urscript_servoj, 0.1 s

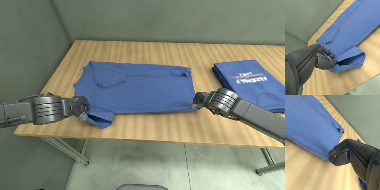R joints 40 59 -60 120 -149 69 -119, 485 -226 49, 0 0 -100, 100 0 0, 0, tips 13 39 102, 19 47 106, 8 47 106, -11 40 102, -24 41 91. L joints 89 78 -113 141 33 -64 79, 401 249 96, 0 0 -100, -100 0 0, 0, tips 14 -44 101, 19 -51 107, 2 -40 102, -11 -39 102, -23 -41 92. Torso joints 710. Base. Head 3 52. Camera 128 4 573, 62 3 -78, 5 -100 0
servoj([0.7026, 1.0341, -1.0411, 2.1002, -2.5976, 1.2070, -2.0834]) # right
rq_move(255) # right
set_thumb([0.013, 0.039, 0.102]) # right
set_index([0.019, 0.047, 0.106]) # right
set_middle([0.008, 0.047, 0.106]) # right
set_ring([-0.011, 0.040, 0.102]) # right
set_little([-0.024, 0.041, 0.091]) # right
servoj([1.5544, 1.3536, -1.9720, 2.4543, 0.5801, -1.1140, 1.3845]) # left
rq_move(255) # left
set_thumb([0.014, -0.044, 0.101]) # left
set_index([0.019, -0.051, 0.107]) # left
set_middle([0.002, -0.040, 0.102]) # left
set_ring([-0.011, -0.039, 0.102]) # left
set_little([-0.023, -0.041, 0.092]) # left
set_torso([0.710])
set_base([0.000, 0.000, 0.0000])
set_head([0.0502, 0.8997])

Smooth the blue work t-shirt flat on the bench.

servoj([0.7358, 1.0214, -1.0311, 2.0793, -2.5621, 1.2209, -2.1095]) # right
set_thumb([0.019, 0.071, 0.079]) # right
set_index([0.015, 0.021, 0.092]) # right
set_middle([0.005, 0.033, 0.099]) # right
set_ring([-0.011, 0.039, 0.102]) # right
servoj([1.6273, 1.3100, -1.9051, 2.3757, 0.7425, -1.1207, 1.2948]) # left
set_thumb([0.019, -0.073, 0.079]) # left
set_index([0.015, -0.022, 0.092]) # left
set_middle([0.004, -0.034, 0.099]) # left
set_ring([-0.011, -0.038, 0.102]) # left
set_little([-0.023, -0.040, 0.092]) # left
